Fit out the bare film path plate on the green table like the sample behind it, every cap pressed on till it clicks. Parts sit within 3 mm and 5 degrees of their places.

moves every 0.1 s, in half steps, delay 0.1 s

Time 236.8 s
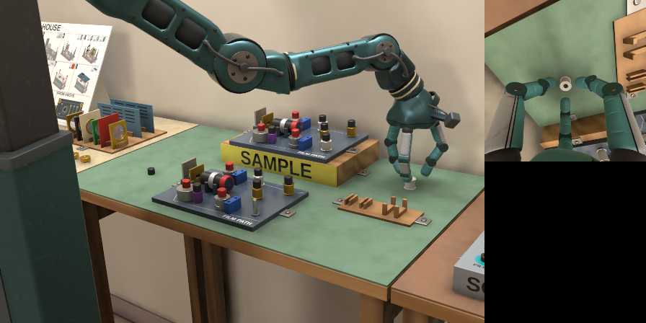C520 R579613526500600500400500498037t500474652i523513652m477513653e498551506

R500522500t500504500i496498500m504497500
R500516500t500504500i496498500m504497500
Rt500504500i496498500m505497500
Rt500504500i496498500m505497500
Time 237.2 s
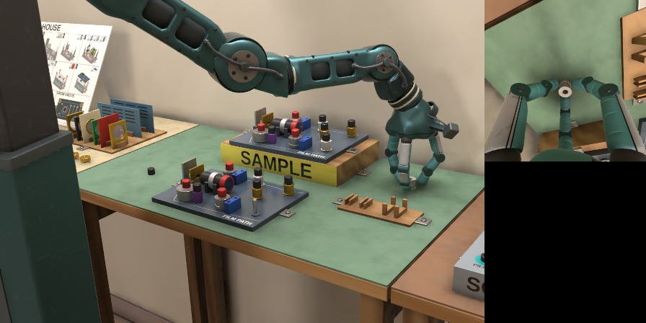C520 R579617526500600500400500498026t500479652i519511652m482510653e498551506

Rt500504500i496498500m505497500
Rt500504500i496498500m502499500
Rt500502499i497498499m504498498
R496490497500502500500t500505497i493496496m508495495
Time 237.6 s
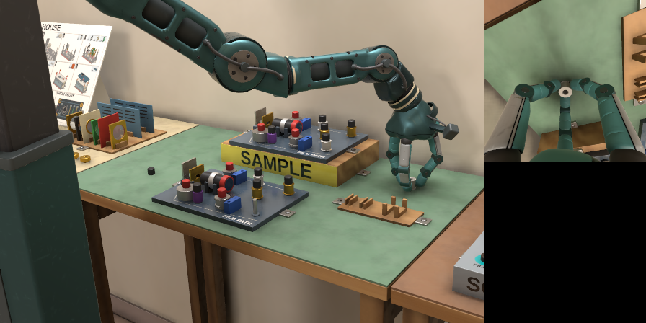C520 R579617526500600500400500498019t500482653i516509653m485508653e498551506

R488480495500508500500t500508496i489494494m512493493
R462470489500518500500t500508496
R434466479500526500500m510494494
R410468469500530500500
